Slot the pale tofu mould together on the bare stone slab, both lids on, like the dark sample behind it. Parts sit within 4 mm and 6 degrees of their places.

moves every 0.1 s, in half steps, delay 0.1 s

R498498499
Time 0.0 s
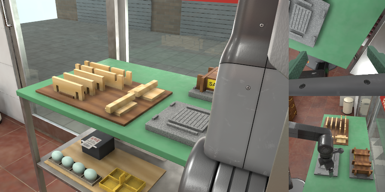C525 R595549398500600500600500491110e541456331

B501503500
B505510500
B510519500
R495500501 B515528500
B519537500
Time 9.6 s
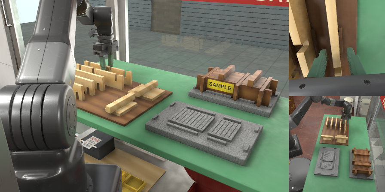C525 R461599525500600500557500582036e449499442

hold
hold
hold
hold
R501472498
R502442497
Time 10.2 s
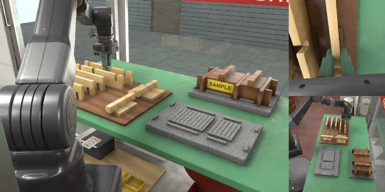C525 R461599524500600500557500582011e449499442

R510418487
R522412478
R543430458502500501500
R563458437
R572478426
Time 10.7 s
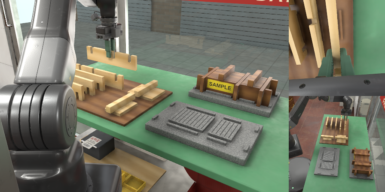C525 R468580518500600501557499582011e452488434

R575490426
R575496426
R575498426499500502500
R575498426
R575498426500500500500
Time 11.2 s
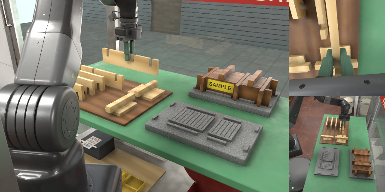C525 R491578495499600501557500582011e464475419

R575498426
R575498426500500500500
R575498426
R572498426500500500500
R572498426
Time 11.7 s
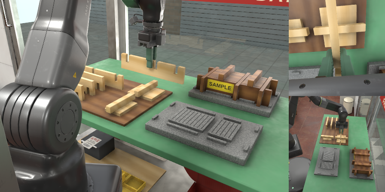C525 R512578475498600501557500582011e473469408

R573496425500500500500
R575498426
R574498427502502501500
R572498426
R572498426
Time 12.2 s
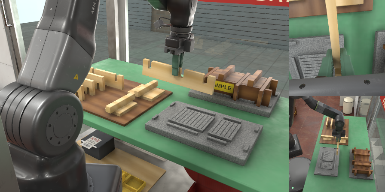C525 R531578457497600502557500582011e480467401

R573500425
R572506426
R567522431500500500500
R560536438
R539542458
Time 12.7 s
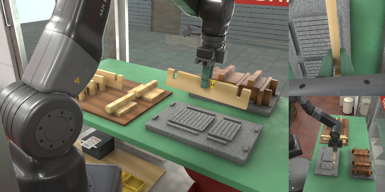C525 R553583436497600503557500582011e493468394

R517540480
R504530493
R501516498
R498506499
hold
